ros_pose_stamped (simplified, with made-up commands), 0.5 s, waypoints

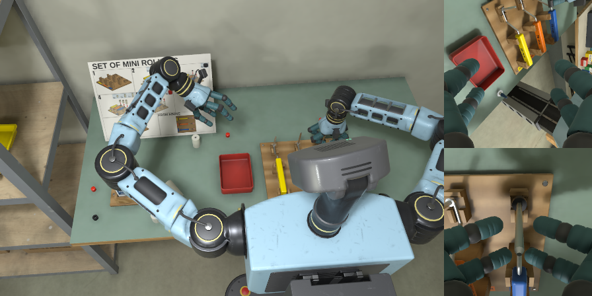R 483 -176 913, 0 1 -100, 0 -100 -1, 26, tips 19 -21 109, 19 21 109, -19 14 109, -19 -14 109. L 482 188 1098, -21 -67 -71, -34 -63 70, 78, tips 19 46 130, 19 -48 131, -19 -48 131, -19 47 131. Base. Camera -213 211 1992, 54 -2 -84, -7 -100 -2
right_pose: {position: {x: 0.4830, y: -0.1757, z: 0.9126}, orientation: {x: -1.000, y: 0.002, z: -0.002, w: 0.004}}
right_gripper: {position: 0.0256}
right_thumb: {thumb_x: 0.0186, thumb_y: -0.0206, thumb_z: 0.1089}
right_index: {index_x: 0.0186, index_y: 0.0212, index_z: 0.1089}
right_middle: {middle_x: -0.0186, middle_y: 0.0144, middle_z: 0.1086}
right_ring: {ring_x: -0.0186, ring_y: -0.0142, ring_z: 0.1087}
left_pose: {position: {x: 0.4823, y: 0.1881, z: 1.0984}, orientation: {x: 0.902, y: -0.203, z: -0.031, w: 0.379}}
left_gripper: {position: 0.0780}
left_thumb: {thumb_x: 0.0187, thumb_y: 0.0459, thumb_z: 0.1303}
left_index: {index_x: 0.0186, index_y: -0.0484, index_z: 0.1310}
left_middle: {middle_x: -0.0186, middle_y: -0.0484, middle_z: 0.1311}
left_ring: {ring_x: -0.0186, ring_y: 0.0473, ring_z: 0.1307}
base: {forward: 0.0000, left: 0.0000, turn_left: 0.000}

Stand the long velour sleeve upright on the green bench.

right_pose: {position: {x: 0.4693, y: -0.1429, z: 0.9911}, orientation: {x: -1.000, y: -0.002, z: 0.000, w: -0.003}}
right_gripper: {position: 0.0282}
right_thumb: {thumb_x: 0.0186, thumb_y: -0.0225, thumb_z: 0.1088}
right_index: {index_x: 0.0186, index_y: 0.0221, index_z: 0.1088}
right_middle: {middle_x: -0.0186, middle_y: 0.0216, middle_z: 0.1084}
right_ring: {ring_x: -0.0186, ring_y: -0.0214, ring_z: 0.1086}
left_pose: {position: {x: 0.4326, y: 0.2531, z: 1.0119}, orientation: {x: 0.739, y: -0.560, z: 0.025, w: 0.374}}
left_gripper: {position: 0.0398}
left_thumb: {thumb_x: 0.0187, thumb_y: 0.0277, thumb_z: 0.1120}
left_index: {index_x: 0.0186, index_y: -0.0273, index_z: 0.1120}
left_middle: {middle_x: -0.0186, middle_y: -0.0275, middle_z: 0.1121}
left_ring: {ring_x: -0.0186, ring_y: 0.0279, ring_z: 0.1125}
base: {forward: -0.0004, left: -0.0003, turn_left: -0.001}
